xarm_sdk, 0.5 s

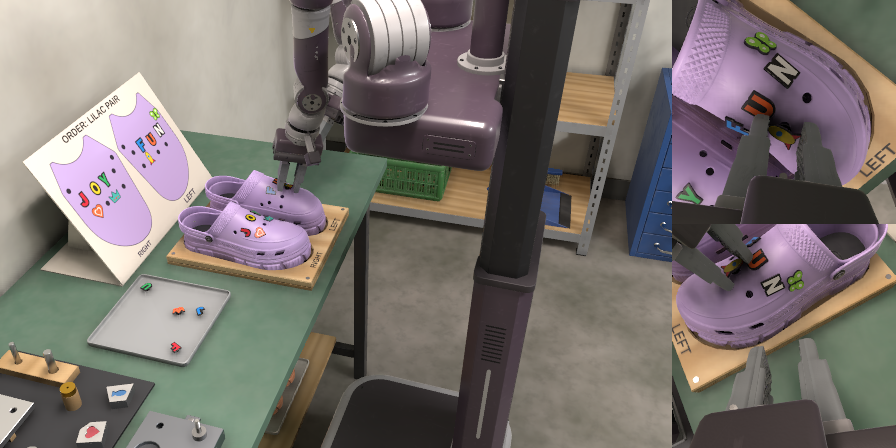R 330 -182 141, 28 65 -70, 94 -33 7, 24. L 327 -57 111, 26 2 -97, -87 -44 -24, 24. Base. Camera -174 1099 903, 26 -77 -58, -95 -31 -1
right.set_servo_cartesian([329.9, -182.5, 140.9, 174.3, -45.0, 75.0])
right.set_gripper_position(217)
left.set_servo_cartesian([327.0, -56.9, 111.4, -166.2, -5.6, -64.6])
left.set_gripper_position(214)
base.move(0.0, 0.0, 0.0)

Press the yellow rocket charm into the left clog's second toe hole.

right.set_servo_cartesian([330.4, -182.7, 140.9, 174.4, -45.0, 74.9])
left.set_servo_cartesian([327.5, -56.9, 110.8, -166.2, -5.5, -64.6])
left.set_gripper_position(350)
base.move(0.1, 0.0, 0.0)
